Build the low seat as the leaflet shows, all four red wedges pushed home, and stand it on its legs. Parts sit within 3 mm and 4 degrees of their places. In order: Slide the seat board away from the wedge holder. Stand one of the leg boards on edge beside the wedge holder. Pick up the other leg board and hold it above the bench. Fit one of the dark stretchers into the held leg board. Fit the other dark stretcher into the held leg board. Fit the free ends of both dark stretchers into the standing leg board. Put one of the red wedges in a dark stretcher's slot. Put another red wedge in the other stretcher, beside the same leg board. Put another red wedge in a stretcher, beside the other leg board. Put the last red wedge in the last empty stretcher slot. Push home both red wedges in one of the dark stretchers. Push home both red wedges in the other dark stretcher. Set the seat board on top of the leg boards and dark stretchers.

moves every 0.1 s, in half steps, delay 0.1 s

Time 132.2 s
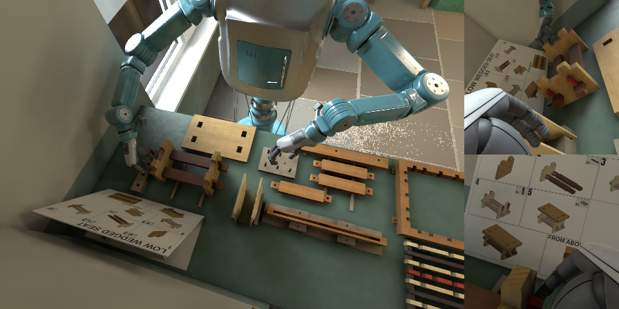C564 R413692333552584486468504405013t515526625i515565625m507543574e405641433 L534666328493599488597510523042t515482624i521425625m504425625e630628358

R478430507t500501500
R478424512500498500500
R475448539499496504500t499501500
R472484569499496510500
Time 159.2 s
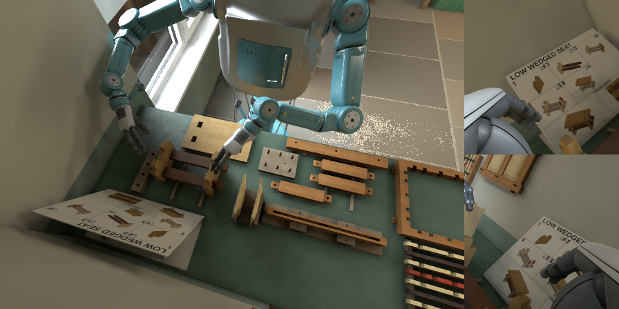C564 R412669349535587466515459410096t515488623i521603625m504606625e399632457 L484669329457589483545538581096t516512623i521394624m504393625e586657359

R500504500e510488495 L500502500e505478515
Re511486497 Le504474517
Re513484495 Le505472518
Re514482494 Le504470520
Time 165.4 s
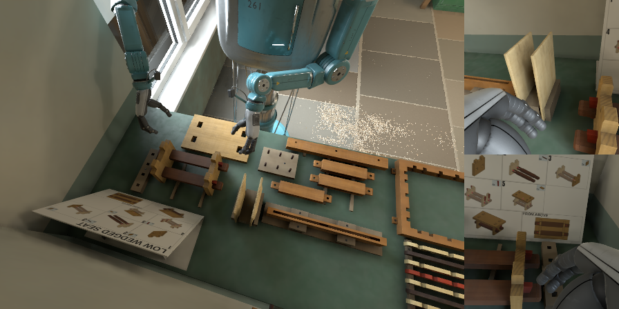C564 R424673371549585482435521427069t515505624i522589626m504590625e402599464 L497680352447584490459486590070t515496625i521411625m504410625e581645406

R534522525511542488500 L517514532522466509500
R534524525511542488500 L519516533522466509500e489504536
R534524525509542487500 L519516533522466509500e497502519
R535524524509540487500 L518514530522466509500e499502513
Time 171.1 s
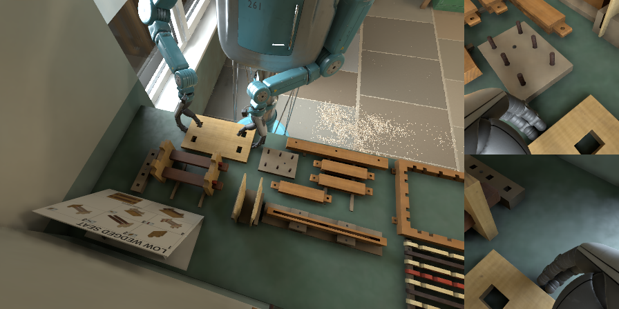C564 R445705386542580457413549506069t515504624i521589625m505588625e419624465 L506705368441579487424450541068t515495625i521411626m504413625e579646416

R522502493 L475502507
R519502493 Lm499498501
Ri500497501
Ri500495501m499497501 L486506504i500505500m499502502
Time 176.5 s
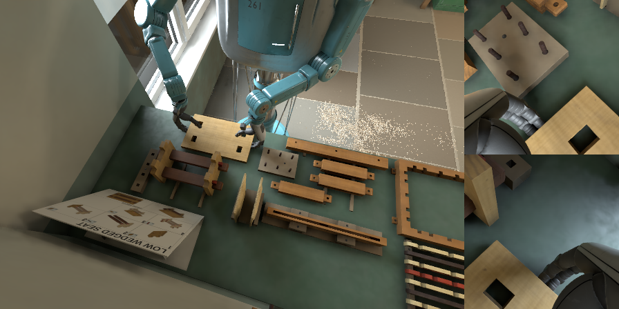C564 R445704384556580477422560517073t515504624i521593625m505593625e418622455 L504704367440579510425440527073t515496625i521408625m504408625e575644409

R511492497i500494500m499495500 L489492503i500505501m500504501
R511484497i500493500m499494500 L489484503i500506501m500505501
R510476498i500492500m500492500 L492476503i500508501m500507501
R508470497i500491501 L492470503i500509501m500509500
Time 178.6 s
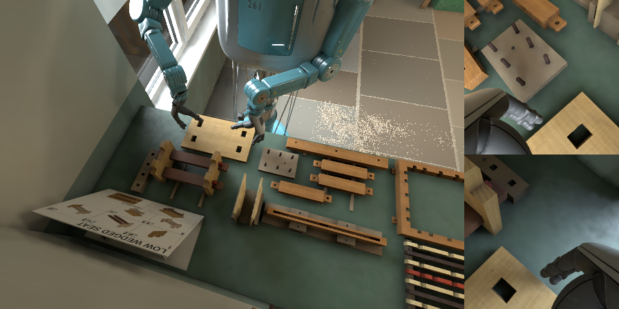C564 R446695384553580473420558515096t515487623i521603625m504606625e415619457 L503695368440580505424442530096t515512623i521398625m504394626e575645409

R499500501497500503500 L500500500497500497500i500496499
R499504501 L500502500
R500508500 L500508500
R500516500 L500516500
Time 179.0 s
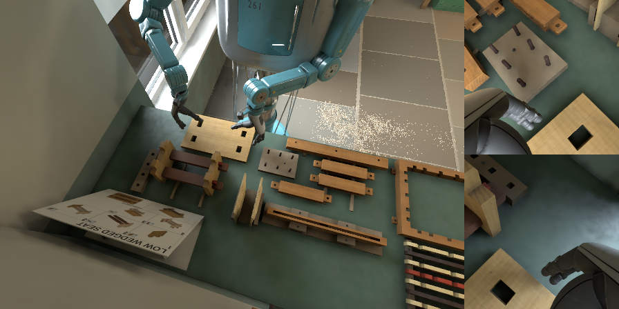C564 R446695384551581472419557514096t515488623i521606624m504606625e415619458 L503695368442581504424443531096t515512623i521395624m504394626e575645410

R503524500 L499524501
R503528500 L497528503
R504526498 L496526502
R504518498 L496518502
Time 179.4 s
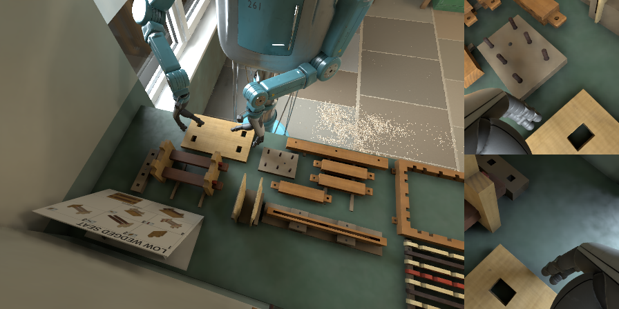C564 R446700384552581472419557514096t515488623i521606624m504606625e416621458 L503700368442581504424444531096t515512623i521394624m504394626e575645410

R504510498 L496510502
R507504498 L493504502
R510502498 L489502503e497498489
R514500496 L485502505e498496485
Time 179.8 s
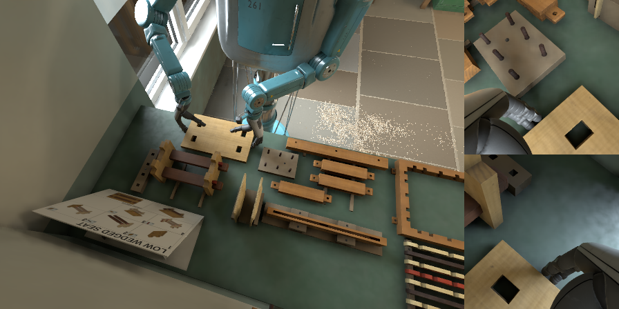C564 R448702384551581471419557514096t515488623i521606624m504606625e418623457 L502702368442581504424444531096t515512623i521394624m504394626e573645410

R515500495m501501500 L483502504e496496486
R515502495 L485502505500500503500m500501500e495498490
Ri500498501m501498501
Ri499496501m500496501 Li500504501m500504501
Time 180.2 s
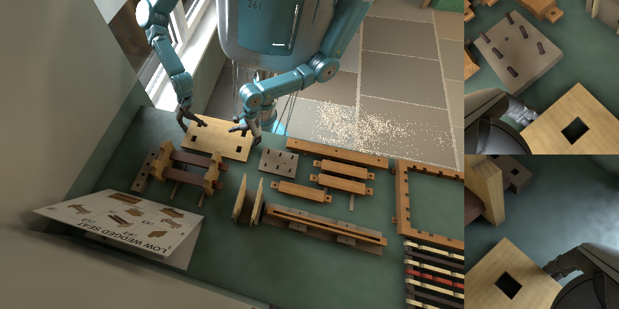C564 R449702384550582472418555515096t515488623i522609623m504610624e419624456 L500702369443582503423445531096t515512623i521391623m504390624e573644407

R508502497m500496502 Li500505502m500505502
Ri499495502m500495502 Li500506502m500506502
Ri500494502m500494502
L490502502i500507502m500507502
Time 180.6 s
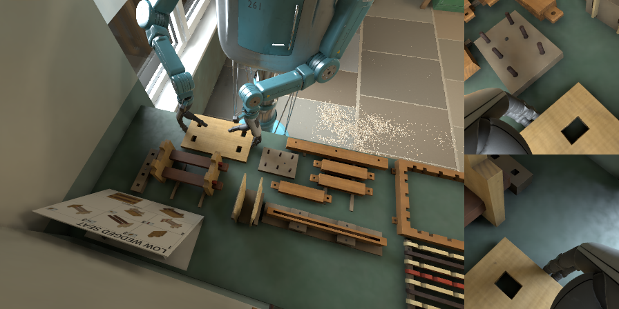C564 R449702383550582472418555515096t515488623i521609623m504609625e419624456 L500702369443582503422445531096t515512623i521391623m504390624e573644407

R511502497i500493502m501493502
R513500495 L486500504i500507502m501507502e502498491
R514496496m500493502 L486496504m501508502e505498486
R513492495i500493503m500492502 L486492504i501508503e505498488
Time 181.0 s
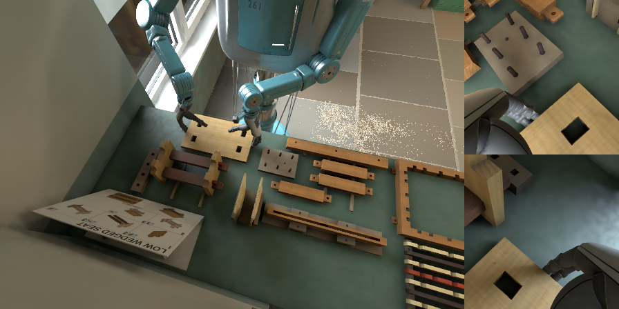C564 R449702384550582472418555515096t515488623i521608623m504609625e419624456 L500702369444582503422446531096t515512623i521392623m504391624e573644406

R513488495i500492503m500491502 L489486503i500509503m500510503e503498494
R513484495i500491503m500490502 L489482503i500510503e503498497
R513482495i499490503m500488502 L489480503m500511502
R513480495i499489503 L487480505i500510503m500512502
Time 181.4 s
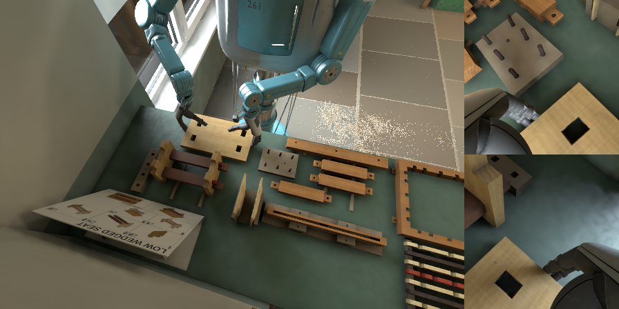C564 R449700384550582472418555515096t515488623i521609623m504610625e418623456 L500700369443582503422445531096t515512623i521392623m504390625e574643404

R513480495m500487501 L487480505i500511503
R513482495i500489503 L487482505i500513503m500513501
Ri500489503m501487501 L487486505i500514504
Ri500488503 Li500515504m500513501
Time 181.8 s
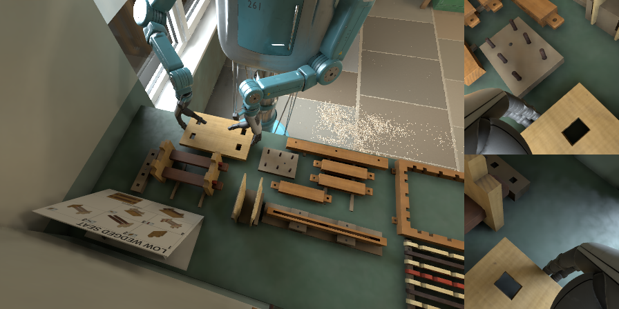C564 R449697384549582472418555515096t515488623i521607623m504608625e417622456 L500697369443582503422445531096t515512623i521394623m504392625e574643404

R517496494i500486504m501487502 Li499516504
Ri500485504
Ri500484504 L485494505m500512501
Ri500484504m500487502
hold
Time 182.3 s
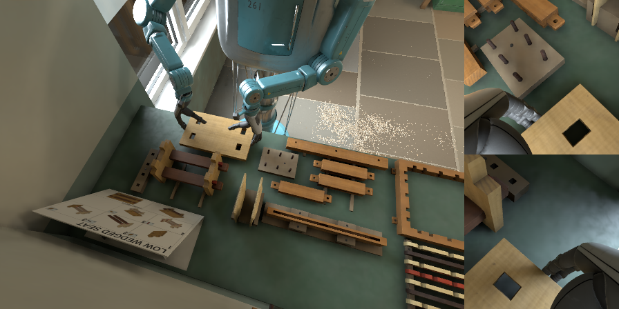C564 R448697384549582472418554516096t515488623i521606624m504607625e417622456 L501697368443582503422445531096t515512623i521395624m504394625e574643404

Lm500511502
hold
Rm500488501
hold
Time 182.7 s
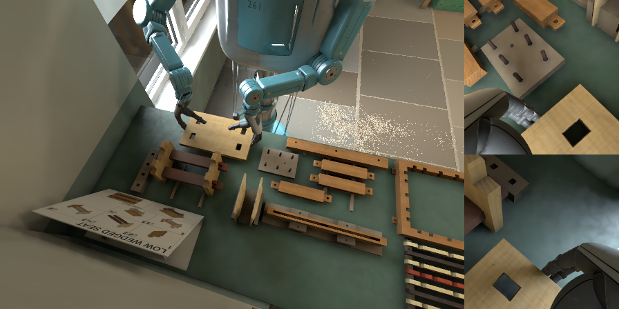C564 R448697384549583472418554516096t515488623i521605624m504606625e417622456 L501697368444582503422446531096t515512623i521395624m504393625e574643404

hold
hold
Ri499485503
hold
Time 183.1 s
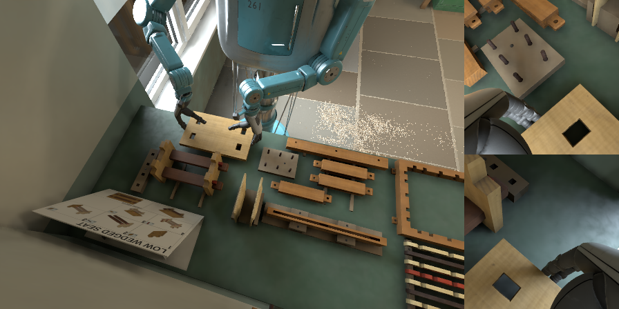C564 R448697384549583472418554516096t515488623i521605624m504606625e417622456 L501697368444583503422446531096t515512623i521395624m504393625e574643404

Li500515503m501512501
hold
Rm500489501
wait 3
Rm500490501
Ri500485503
Lm500511501
hold
Rm501490501
hold
Ri501485503
Lm500510501
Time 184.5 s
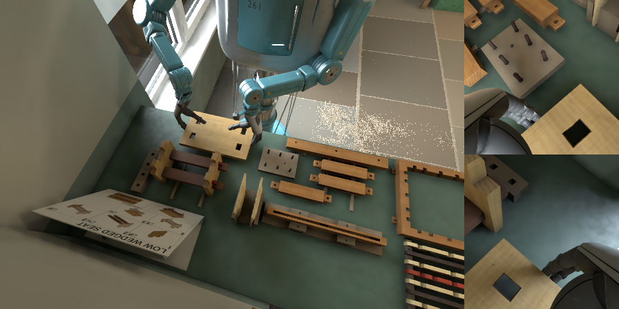C564 R448697384549583472417554516096t515488623i521604624m504606625e417622456 L501697368444583503422446531096t515512623i521395624m504394625e574643404

Rm500491502 Lm500510502
Ri500485504
hold
Rm500490501
hold
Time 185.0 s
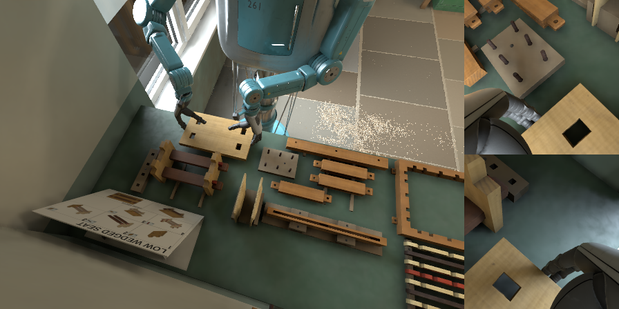C564 R448697384549583472418554516096t515488623i522605624m505607626e417622456 L501697368444582503422446531096t515512623i521395624m504394626e574643404

Ri499484503 Lm500510501
Ri499485503
hold
hold
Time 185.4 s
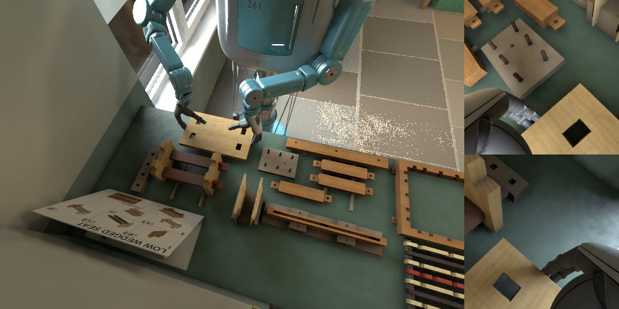C564 R448697384549583472418554516096t515488623i521605624m504606625e417622456 L501697368444583503422446531096t515512623i521395624m504394626e574643404

Rm500490501
hold
hold
hold
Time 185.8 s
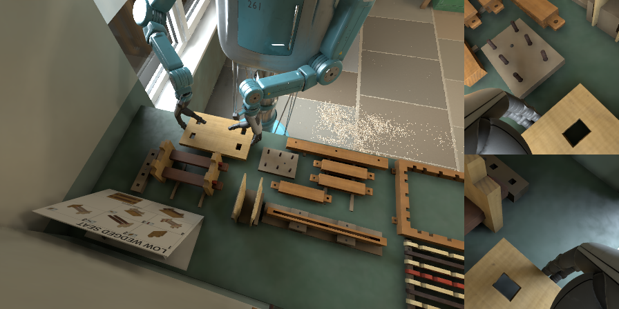C564 R448697384549583472418554516096t515488623i521605624m504606625e417622456 L501697368444583503422446531096t515512623i521395624m504394625e574643404

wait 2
Rm499490501
hold
Lm500510500
Rm500490501
hold
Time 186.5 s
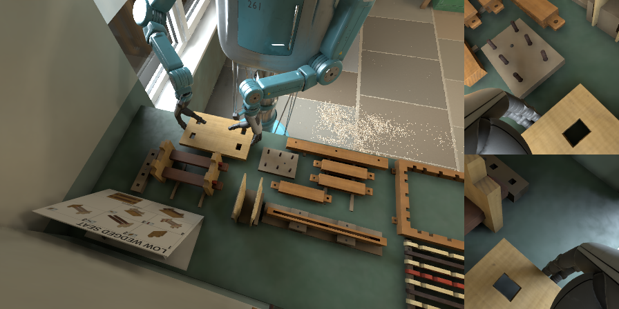C564 R448697384549583472418554516096t515488623i521605624m503606625e417622456 L501697368444583503422446531096t515512623i521395624m504394625e574643404

Lm500510501
hold
Rm501491501
Lm500510502
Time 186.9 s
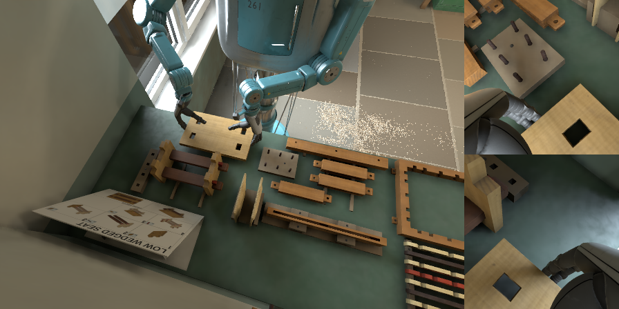C564 R448697384549583472418554516096t515488623i521605624m504606625e417622456 L501697368444582503422446531096t515512623i521395624m504394625e574643404

hold
hold
hold
hold
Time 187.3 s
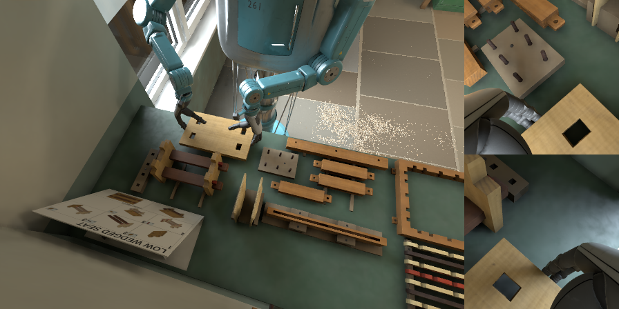C564 R448697384549583472418554516096t515488623i521605624m504606625e417622456 L501697368444582503422446531096t515512623i521395624m504394625e574643404

hold
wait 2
R517472496493498496500 L483470509495502509500
R514444499487498499500 L481444512491502510500
R514428502483496501500e474472520 L480430517488500513500
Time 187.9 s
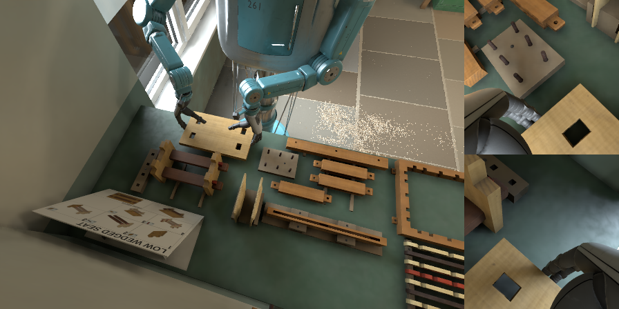C564 R448695384549583471417554515096t515488623i521605624m504606625e416621457 L501695368443582501422446532096t515512623i521395624m504394625e575644404

R514428502483496501500 L480428517486500512500
R513426498483496501500 L479428511486502512500e500500500
R508428491484496499500 L475430504489502512500e493496493
R500434476487496496500m500490501 L467434489492502512500e477492484
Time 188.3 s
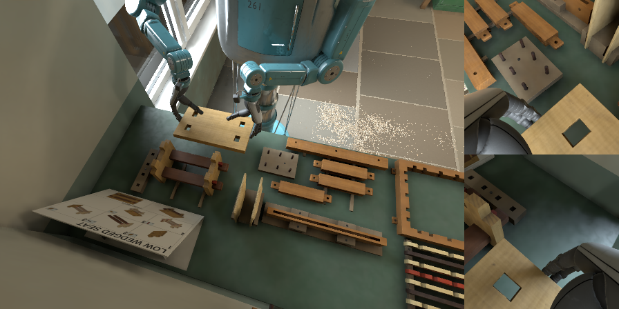C564 R447680385544582463414551509096t515488623i521605624m504607625e411615461 L499681370440579492424446537096t515512623i521395624m504394625e576644405

R490442461491496495500 L458438472495502509500e463486472
R483454444 L450450454e458476448
R478464432500496494500 L445460445503504506500e458464427
R477472428502496491500 L443466438506504505500m501510502e459454420
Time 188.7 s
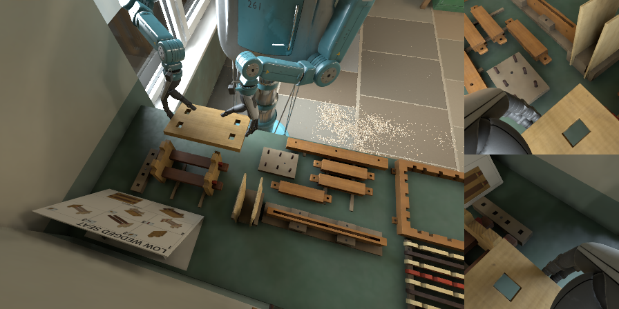C564 R442668378544580459414550506096t515488623i521605624m504607625e408610460 L494670364438578488425446538096t515512623i521395624m504394625e570641399

R476474425504496490500 L442468436507504504500e458446421
R476478425505496491500i500485504 L442472436509504502500i500515504e454438426
R475482423505498491500 L443476435510504501500e454432431
R475486421507498490500 L443478432511504502500e449424437
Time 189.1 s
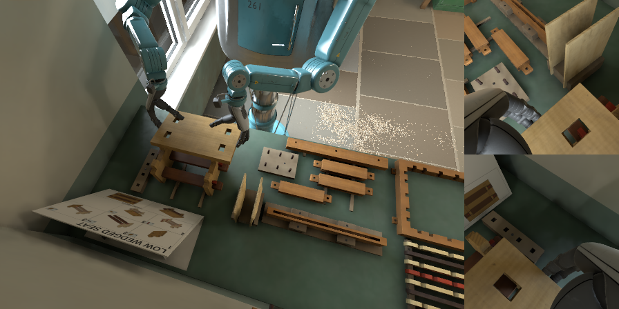C564 R433664364546581463415552509096t515488623i521606624m504607625e409610448 L485665349440580492424446536096t515512623i521394624m504393625e562630382

R473488419509498490500 L441478431513502501500e442414448
R475488421509496490500 L441480434513502501500m500511501e434406459
R478490426508496491500i501484503m501489502 L445484442511504502500e429406477
R490500445505498491500 L456494460507504504500e440428494
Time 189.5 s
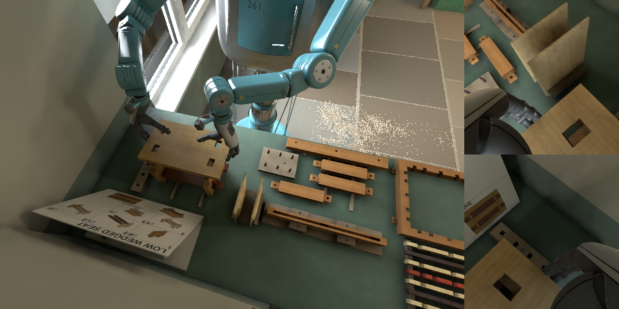C564 R424662349549582470417554514096t515488623i521606624m504607625e414608433 L476663334443582500422446531096t515512623i521395624m504393626e550612370

R503510467 L469502480504502504500m500511501e458456505
R512508484 L477502498e476480508
Ri499486503m499490501
R518496492
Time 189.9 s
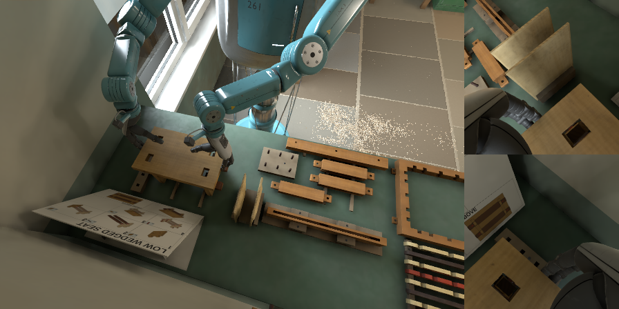C564 R420663342551582473418556516096t515488623i522604624m505606625e418606425 L473664327444583503421446529096t515512623i521395624m504394625e541602370

Rm499491501
hold
hold
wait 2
Li499515503
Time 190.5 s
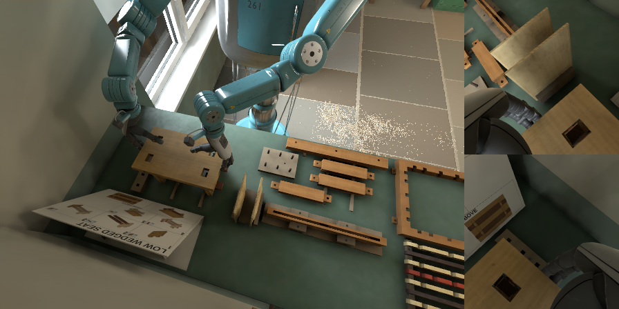C564 R420663342550582473418555516096t515488623i521604624m504606625e418606425 L472664327444583502421446529096t515512623i521395624m504394625e541602370

Rm500491501
hold
hold
Lm500510501
Rm500492501
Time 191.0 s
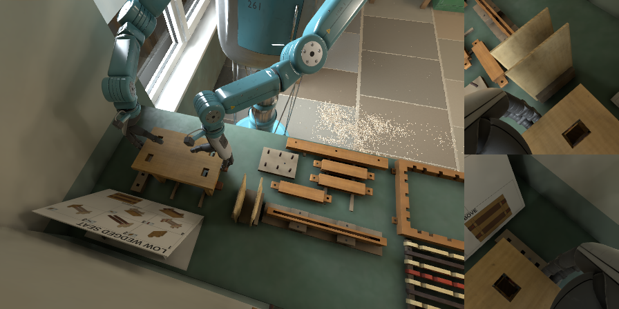C564 R420663342550582473418555516096t515488623i521605624m504606625e418606425 L473664327444583502421446529096t515512623i521395624m504394625e541602370

hold
hold
Lm500510501
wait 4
Ri499485503
Li500514503
hold
Lm500509501
hold
hold
Ri500485504
hold
hold
R518500492503496494500 L483496509503502506500i500515503
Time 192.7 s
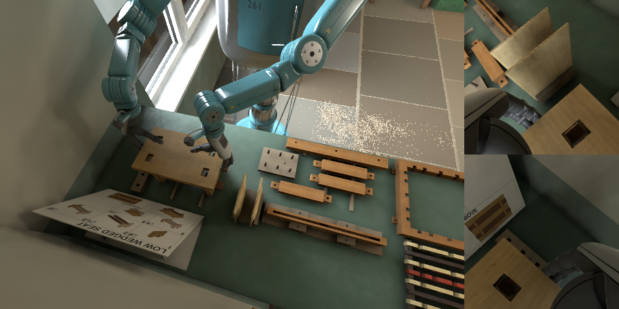C564 R420663342550582473418555516096t515488623i521605624m504607625e418606425 L472664327444583503421446529096t515512623i521395624m504394625e541602370

R518504489504496493500 L485500508507502504500
R518504489504496493500 L483500506509502505500
R517502491504496493500 L483498506507502504500
hold
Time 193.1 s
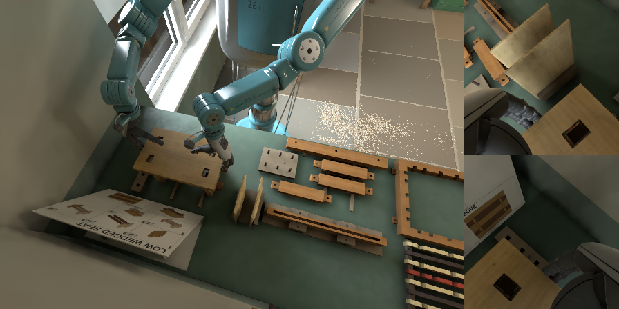C564 R420665342551582476419556517096t515488623i521605624m504607625e420606422 L473665326445583505420446527096t515512623i521396624m504394625e539600371

R518498492
L483494509
Rm500491502
hold
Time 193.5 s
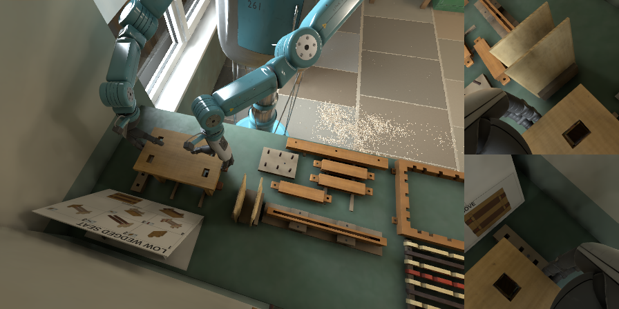C564 R420665341552583478419556518096t515488623i521605624m504607625e420605421 L473665326446584506420446526096t515512623i521396624m504394625e537598372

hold
R518500492i500485503e510518498 L483500509m501508501e497504503
R518512492e525550496 L483512509502502507500e495526509
R519526493e535576494 L482524508e491550516
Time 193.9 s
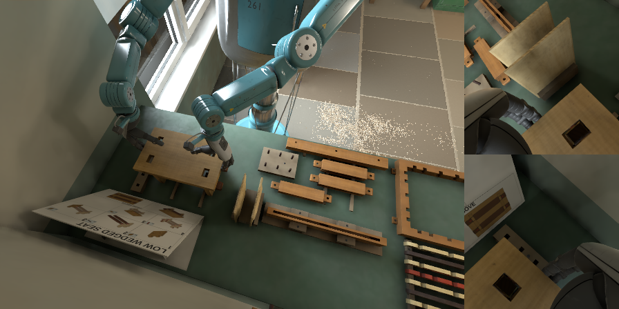C564 R420665341552583478419556518096t515488623i521605624m504607626e421607421 L473665326446584506420446526096t515512623i521396624m504394625e537599372

R519530493m500491501e539578492 L482524508e488554519
R518516492e541562491 L482512508e488538519
Rm500490501e534534493 L483498509m500509502e491516516
hold
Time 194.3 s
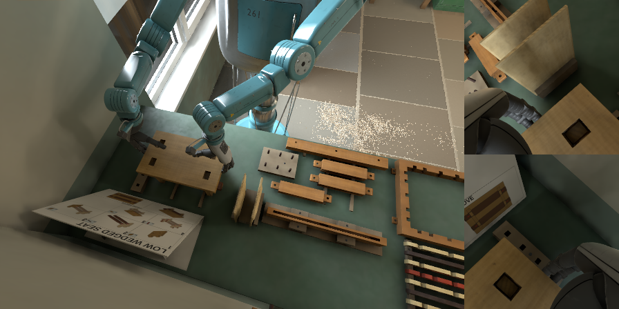C564 R420671341552583478419556518096t515488623i521606624m504607625e428621420 L473671327445584507420446526096t515512623i521395624m505393625e536608375

R517498494
Lm499510501
R517498494i501484504
Rm501489501
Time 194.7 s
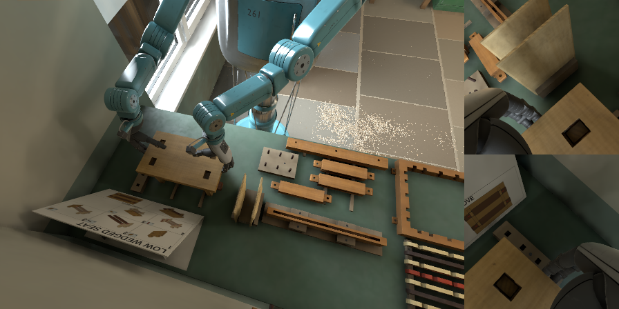C564 R420670341552583478419556518096t515488623i521606624m504607625e430622420 L473671327445583507420446526096t515512623i521395624m505393625e535609375

hold
hold
hold
Ri499484504m499489501
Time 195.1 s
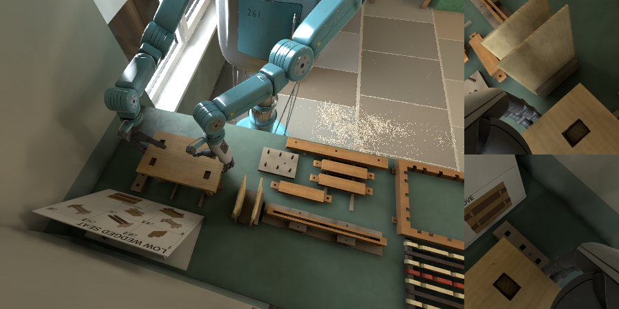C564 R420670341552583478419556518096t515488623i522606624m505607625e430622420 L473671327445584507420446526096t515512623i521395624m504393625e535609375

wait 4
Rm500489501
hold
hold
Lm500510502
hold
hold
Rm500489501
hold
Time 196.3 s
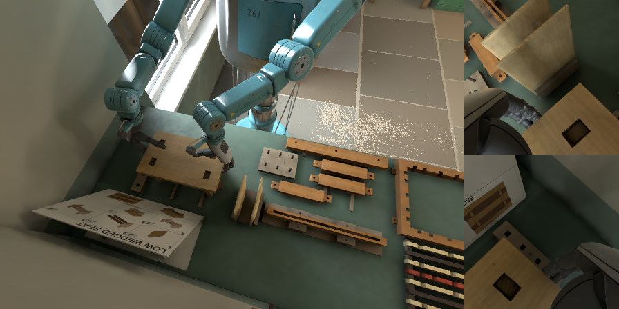C564 R420670341552583478419556518096t515488623i521605624m504607625e430622420 L473671327445584507420446526096t515512623i521395624m504393625e535609375

Lm500511501
hold
hold
hold
R517504494 L483500506
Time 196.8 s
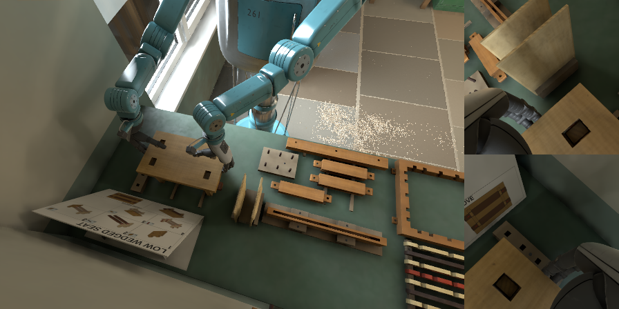C564 R420670341552583478419556518096t515488623i521605624m504606625e430622420 L473671327445584507420446526096t515512623i521395624m504393625e535609375

R517512494 L483508506
R517516494i499485503m500489501 L482510508
R517514494 L482510508
R517510494 L483506506
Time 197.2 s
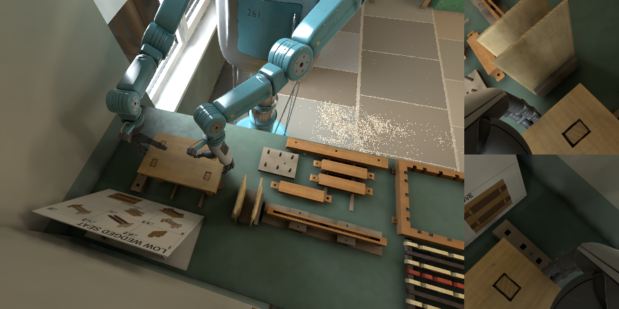C564 R420673341552583478419556518096t515488623i521605624m504606625e430623420 L473673327445584507420446526096t515512623i521395624m504394625e535608376

R515508495 L486502506
R510504495 L490498505e510506492
R504504498i500486503 L497498503
R500502500m501492502 L501496501
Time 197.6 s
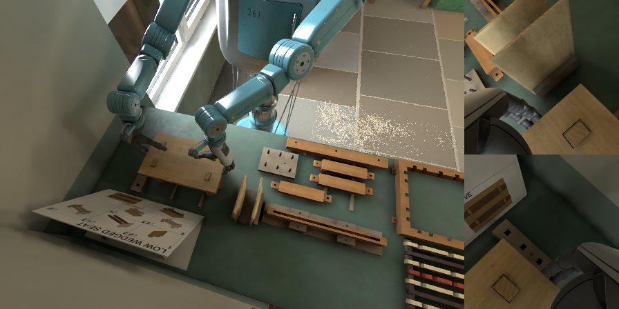C564 R419674341552582478419556517096t515488623i521602625m504603625e430623420 L473675327445583506420445526096t515512623i521397625m504396625e535608375

R497500500 L503496500i500513503m500507501
Rm500497501 Li500510502m500504501
Ri500491502m500499500 L497496503m500502501
R504498498m500501500 Li500508502m501500500
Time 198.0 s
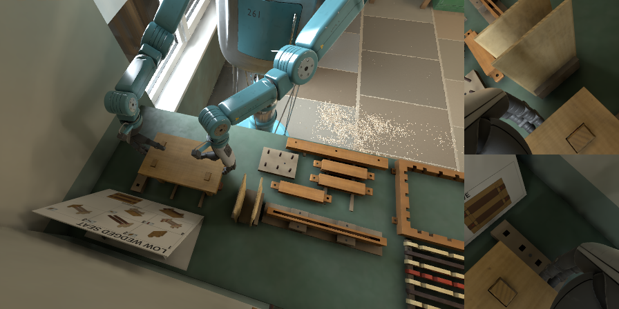C564 R418675342553582478419557517096t515488623i521598626m504599626e430623420 L475675326444583507421444526095t515512623i521402626m504400626e539612374

Rm500502500 Li500508502m500499500
Rm500503500 Lm500497499
Ri499492501m500505499 Lm500496499
R499500499i499493501m500505499 L500498500i499507501m500495499
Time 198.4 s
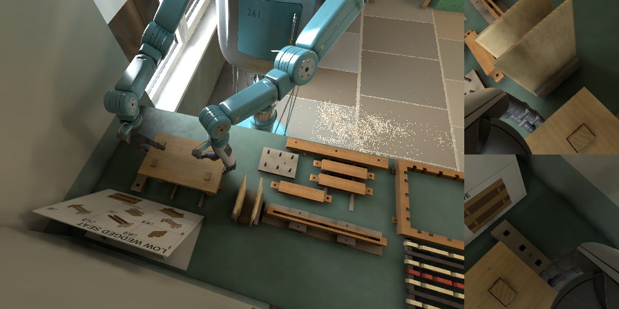C564 R418674342553582478420557517096t515488623i521598626m504602626e430623420 L475674326444582507421444526096t515512623i522402627m504399626e539612374

R492500500 L507498498i499506500e518508489
R486498504 L514496496i499505500e525512485
R482494505i500495501 L517494496i499502500m500499500e525514487
R485488505i500502500 L515490498500500500500i500497500e524510489
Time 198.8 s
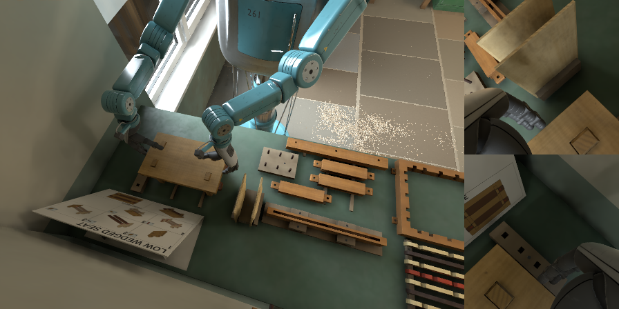C564 R416674342554581478420558516096t515488623i520592627m504606626e429622420 L477674326443582507422444526096t515512623i521408627m504395625e542614372

R489480506i501511498 L511480499i501490499e522504485
R496462510i501513497 L509464505i501489498e524498479
R504444514i501510497 L505444513i501491498e526490475
R510432522 L504430525e530484470
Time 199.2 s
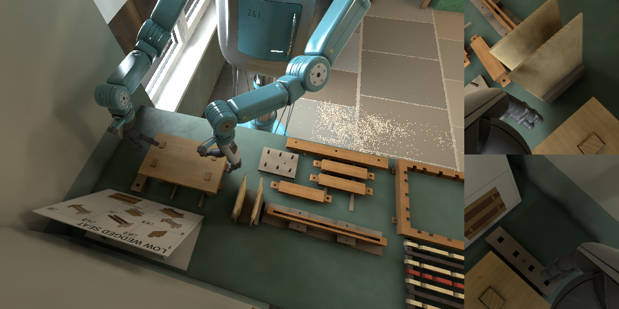C564 R414668344554581477420558516096t515488623i521602625m504606625e427621422 L479668326443582507422444526096t515512623i521397625m504394625e547615369

R514428535 L506428538e532480467
R518432546i500501500 L507434549e531480469
R520442556e471500544 L510442558e525492482
R520458556e466492547 L511456559e519500491
